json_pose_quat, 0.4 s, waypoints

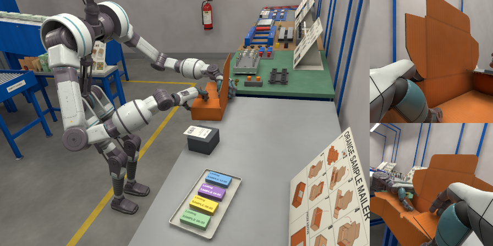R 626 11 891, 14 59 -79, 72 49 49, 76, tips 21 10 153, 30 105 155, 6 108 154. L 740 224 833, 17 -73 -66, -84 24 -48, 35, tips 28 -32 152, 29 -89 156, 6 -86 154. Base. Camera 1089 -1249 1565, -34 79 -51, 93 34 -10
{"right": {"position": [0.626, 0.011, 0.891], "rotation": [0.063, -0.398, -0.859, -0.315], "gripper": 0.076, "thumb": [0.021, 0.010, 0.153], "index": [0.030, 0.105, 0.155], "middle": [0.006, 0.108, 0.154]}, "left": {"position": [0.740, 0.224, 0.833], "rotation": [0.129, 0.476, -0.777, 0.391], "gripper": 0.035, "thumb": [0.028, -0.032, 0.152], "index": [0.029, -0.089, 0.156], "middle": [0.006, -0.086, 0.154]}, "base": [0.000, 0.000, 0.000]}

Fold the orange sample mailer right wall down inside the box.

{"right": {"position": [0.633, 0.010, 0.877], "rotation": [0.144, -0.435, -0.853, -0.249], "gripper": 0.071, "thumb": [0.018, 0.014, 0.154], "middle": [0.006, 0.105, 0.155]}, "left": {"position": [0.739, 0.218, 0.820], "rotation": [0.134, 0.463, -0.763, 0.431], "gripper": 0.038, "thumb": [0.021, -0.026, 0.153], "index": [0.029, -0.084, 0.155]}}
